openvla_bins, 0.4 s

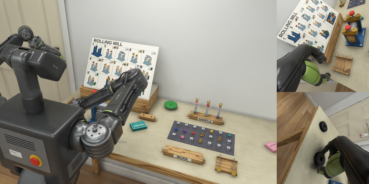R -341 186 1262, 16 66 74, -86 -28 43, 20, tips 14 22 124, 15 71 125, 6 43 67, -9 40 59, -21 40 54. L -437 -124 1276, -2 86 50, -91 20 -37, 35, tips 15 -22 124, 24 -71 125, 6 -72 125, -10 -40 66, -21 -39 59. Base. Camera 821, 2 -86 -51

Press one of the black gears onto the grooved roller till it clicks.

134 91 107 126 129 136 14 127 122 130 127 134 130 128 128 126 127 129 125 128 129 126 128 128 128 128 128 128 93 128 128 128 128 128 128 128 128 128 128 128 128 128 128 128 128 128 128
